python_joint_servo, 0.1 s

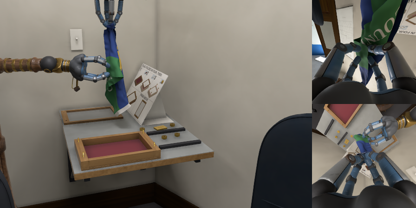R joints 77 100 -79 129 105 -92 17, 502 -353 529, 0 0 -100, 80 60 0, 0, tips 0 -5 179, 13 4 180, 3 12 177, -12 1 180. L joints 31 38 -106 106 -10 -11 6, 493 -336 311, 27 -96 -8, 61 23 -76, 35, tips 0 27 178, 26 0 178, 0 -28 178, -27 0 178. Torso joints 505. Base. Camera -886 -980 587, 92 26 -29, 28 -96 1
right.servo_j([1.343, 1.750, -1.379, 2.256, 1.827, -1.599, 0.294])
right.gripper.move(0.000)
right.move_thumb(0.000, -0.005, 0.179)
right.move_index(0.013, 0.004, 0.180)
right.move_middle(0.003, 0.012, 0.177)
right.move_ring(-0.012, 0.001, 0.180)
left.servo_j([0.533, 0.667, -1.851, 1.858, -0.173, -0.193, 0.102])
left.gripper.move(0.035)
left.move_thumb(0.000, 0.027, 0.178)
left.move_index(0.026, 0.000, 0.178)
left.move_middle(0.000, -0.028, 0.178)
left.move_ring(-0.027, 0.000, 0.178)
torso.move(0.505)
base.move(0.000, 0.000, 0.000)

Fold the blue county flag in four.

right.move_thumb(0.000, 0.018, 0.163)
right.move_index(-0.021, 0.000, 0.155)
right.move_middle(0.000, -0.016, 0.157)
right.move_ring(0.024, 0.000, 0.154)
left.servo_j([0.520, 0.678, -1.847, 1.842, -0.165, -0.158, 0.106])
left.gripper.move(0.000)
left.move_thumb(0.000, 0.007, 0.168)
left.move_index(-0.002, 0.000, 0.162)
left.move_middle(0.000, 0.001, 0.162)
left.move_ring(0.002, 0.000, 0.162)
